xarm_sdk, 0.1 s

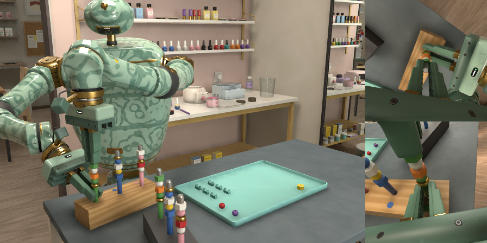R 659 100 68, 39 77 -50, 89 -45 1, 10. L 664 104 156, -1 0 -100, -53 -85 1, 11. Base. Camera 1378 374 410, -97 -9 -23, -9 100 -1
right.set_servo_cartesian([659.4, 99.6, 67.8, 178.9, -59.7, 64.2])
right.set_gripper_position(76)
left.set_servo_cartesian([663.8, 103.8, 156.3, 179.6, 0.4, -31.8])
left.set_gripper_position(82)
base.move(0.0, 0.0, 0.0)

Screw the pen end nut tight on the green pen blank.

right.set_servo_cartesian([660.0, 99.5, 68.3, 179.0, -59.6, 64.6])
right.set_gripper_position(230)
left.set_servo_cartesian([664.1, 103.6, 156.0, 179.7, 0.4, -31.8])
left.set_gripper_position(0)
base.move(-0.2, 0.0, 0.0)
